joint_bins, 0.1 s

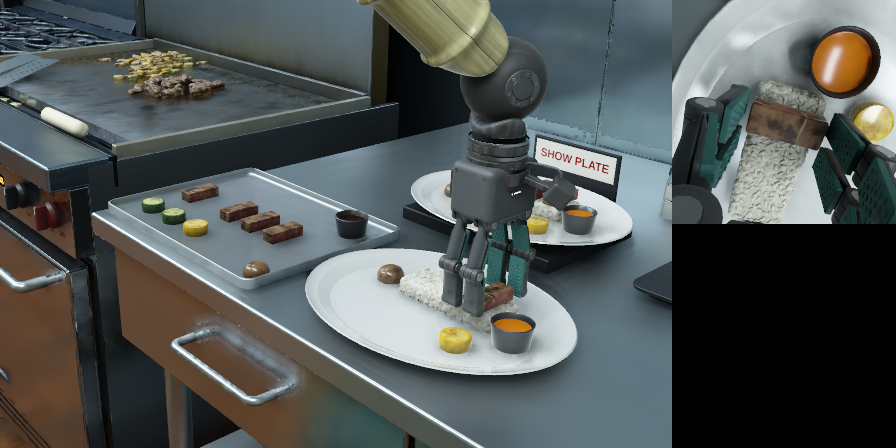R joints 103 20 -6 53 2 -49 65, 911 -549 47, 0 0 -100, -100 -4 0, 62. Torso joints 846. Camera 242 -1113 458, 58 72 -37, 78 -62 2

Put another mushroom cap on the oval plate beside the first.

129 128 128 130 128 129 128 158 128
